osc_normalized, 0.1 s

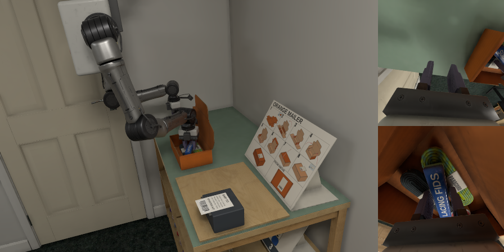R 349 -66 40, 0 0 -100, 89 -45 0, 37. L 329 148 123, 0 0 -100, 2 -100 0, 32. Base. Camera 106 -1311 727, 18 89 -41, 97 -24 -10

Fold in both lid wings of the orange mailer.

[-0.002, 0.001, 0.090, 0.000, 0.000, 0.000, 0.06, 0.000, 0.000, 0.000, 0.000, 0.000, 0.000, 0.31, 0.000, 0.000, 0.000]
